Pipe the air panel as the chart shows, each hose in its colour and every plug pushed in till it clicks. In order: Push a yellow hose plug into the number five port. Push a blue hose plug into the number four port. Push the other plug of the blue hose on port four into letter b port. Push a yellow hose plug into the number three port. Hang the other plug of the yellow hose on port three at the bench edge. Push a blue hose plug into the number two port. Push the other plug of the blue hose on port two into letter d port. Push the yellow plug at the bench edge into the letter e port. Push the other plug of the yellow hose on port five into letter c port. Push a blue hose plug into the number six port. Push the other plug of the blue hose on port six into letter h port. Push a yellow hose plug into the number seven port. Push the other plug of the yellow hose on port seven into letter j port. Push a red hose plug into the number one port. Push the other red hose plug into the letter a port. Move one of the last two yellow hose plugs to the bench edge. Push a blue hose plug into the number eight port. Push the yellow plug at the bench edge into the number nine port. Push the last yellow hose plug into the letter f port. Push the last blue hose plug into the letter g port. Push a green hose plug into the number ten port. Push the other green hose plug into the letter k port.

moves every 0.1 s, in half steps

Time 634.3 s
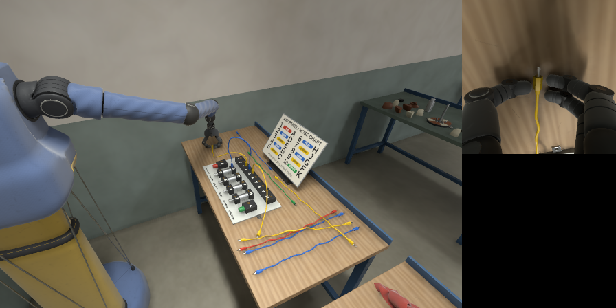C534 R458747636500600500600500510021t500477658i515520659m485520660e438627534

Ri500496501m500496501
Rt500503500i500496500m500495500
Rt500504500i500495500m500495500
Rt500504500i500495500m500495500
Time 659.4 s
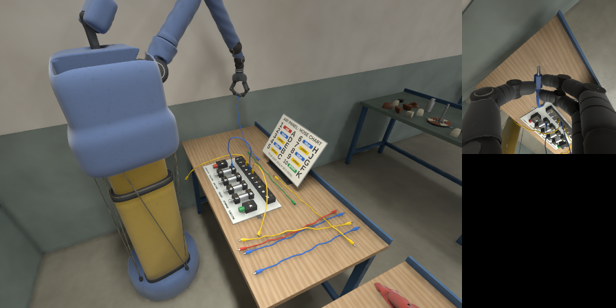C534 R512654679500600501594501467005t500484659i515512660m485510661e460478634

R507384475498534501500
R503412480497526500500e477462462
R502442486497518500500e485480484
R501460492498512501500e513490470
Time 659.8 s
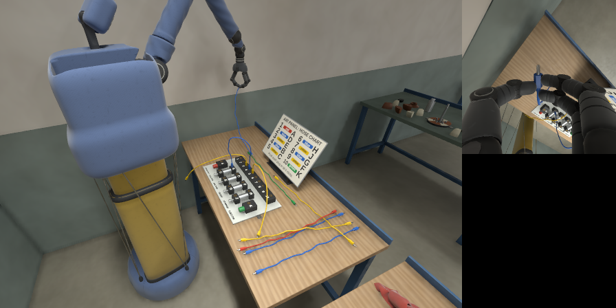C534 R513638675500600500587500451005t500484659i515512660m485510661e453467623

R502460493498510501500e547492433
R502458489498512501500e571496408
R502456486500512500500e577504403
R499454488500512500500e580512406
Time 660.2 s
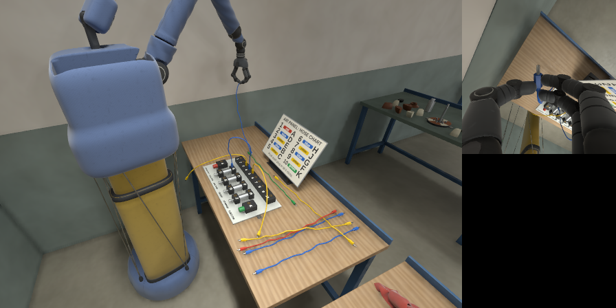C534 R513630674500600501583501444005t500484659i515512660m485510661e464464604

R494452489499512498500e576520411
R494448492497514500500e571526420
R494450492497514500500e563528431
R494448492498514501500e558530437
